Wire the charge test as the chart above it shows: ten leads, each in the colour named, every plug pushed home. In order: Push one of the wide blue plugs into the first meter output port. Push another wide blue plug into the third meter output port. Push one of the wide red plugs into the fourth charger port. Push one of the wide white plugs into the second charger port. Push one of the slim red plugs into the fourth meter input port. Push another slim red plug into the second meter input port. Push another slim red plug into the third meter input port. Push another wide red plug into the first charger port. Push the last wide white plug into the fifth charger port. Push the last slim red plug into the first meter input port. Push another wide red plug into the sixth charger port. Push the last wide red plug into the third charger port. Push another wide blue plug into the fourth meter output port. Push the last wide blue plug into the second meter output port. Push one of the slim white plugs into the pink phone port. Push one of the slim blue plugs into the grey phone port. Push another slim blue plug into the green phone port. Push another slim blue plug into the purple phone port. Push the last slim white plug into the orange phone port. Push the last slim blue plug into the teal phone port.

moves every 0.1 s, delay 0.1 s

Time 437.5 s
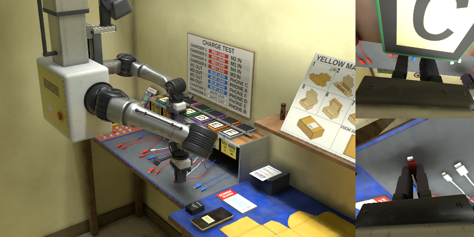C523 R502746666500600500460500592011e518667592 L496720751500600500557500418023e433663803

R501455497500552501500 L461500479500542500500
R503463497499556500500e494488490 L458500479500550500500
R505476499499557500500e497492494 L457500479500554500500
R510488502500557500500e500494500 L458500481500555501500
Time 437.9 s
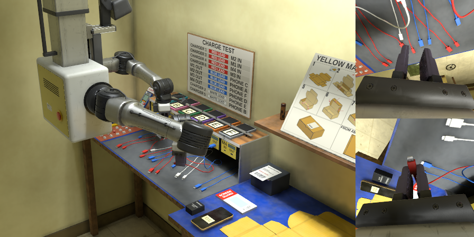C523 R503727664500600500532500595011e514661586 L480718742501600500502500400023e430662806

R518496508500557500500 L460500483500555501500
R527499515500557500500 L467502488500555500500
R536501521500557500500 L478506496500555500500e497494503
R540501525500557500500 L487514502500555501500
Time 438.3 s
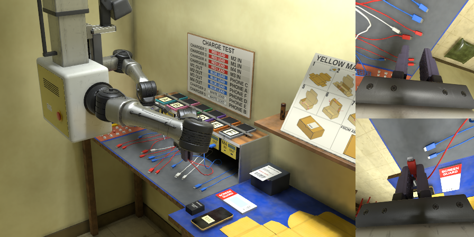C523 R510724668500600500593500537011e516660588 L463719735501600500427501431023e428661808

R541501526500556499500 L492525506500555501500
R539503525500555499500e514503526 L494534506500556500500
R533507522500551499500e512503524 L495540506500555500500
R525508517500542499500e509502519 L497541505500553500500
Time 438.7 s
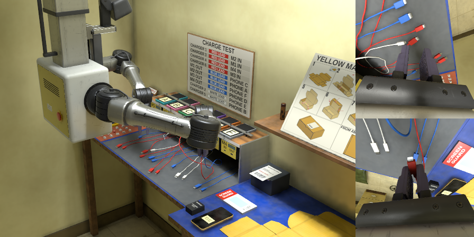C523 R528725679500600500589500454011e522662599 L459729737500600500400500509023e427662809

R515506509500527499500 L498536503500549500500
R506503504500513500500 L498528501500541500500
R502502501500505500500 L499517500500526500500
L501508500500513499500e504498497
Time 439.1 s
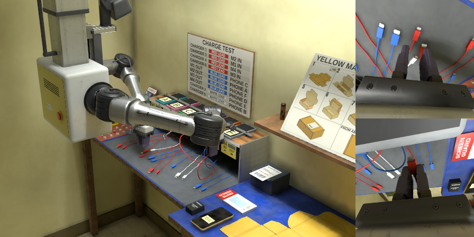C523 R535727684500600500560500420011e525663605 L458745738499600500431500573023e428667807

hold
L500500500500501500500
hold
hold
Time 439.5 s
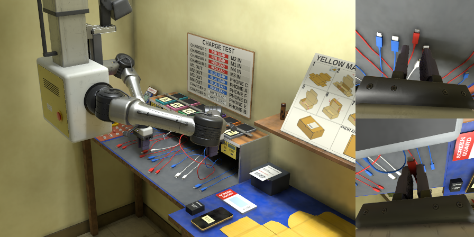C523 R535728684500600500559500419011e525663605 L458747738500600500441500581023e429667807

R503501503 L501501500500499500500
R507502505 L502505500500498500500
R510503507 L504512501500498500500
R512503508501500500500 L504518502500497500500
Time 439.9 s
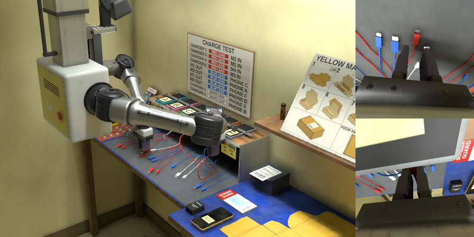C523 R537728686500600500559500420011e525663606 L459748738500600500439500579023e429668806

R511502508 L503520501
R509501507 L501519500
R508501506 L500514500
R506500505 L500508500
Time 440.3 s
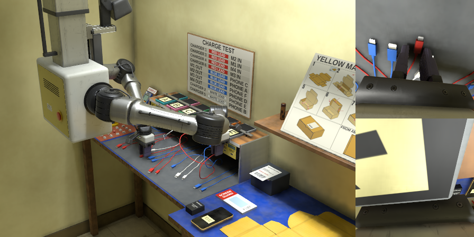C523 R542729689500600501559500420011e526664610 L460757739500600500438500578023e429673805

R505500504
R506500503
R506499504
R508498505
